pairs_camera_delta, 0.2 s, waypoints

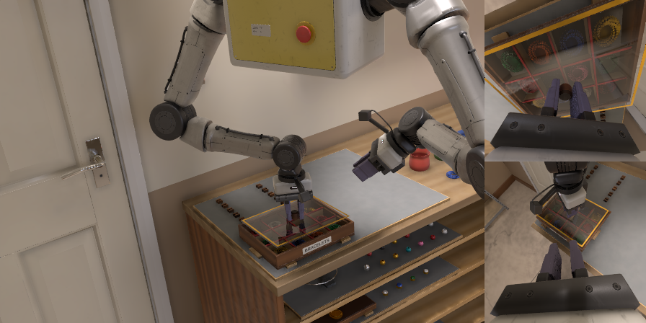R 287 22 1375, -67 56 49, 25 -44 86, 18. L 138 135 1500, 11 91 39, -99 11 0, 21. Base. Camera 864, -11 -90 -43

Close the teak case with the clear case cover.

R: position x=+0 y=+0 z=+0 rotation rx=+0.0 ry=-0.1 rz=-0.1 | L: position x=-1 y=+0 z=+0 rotation rx=+0.1 ry=+0.4 rz=+0.2 grip=-21 | base forward=+0 left=+0 turn_left=+0.0
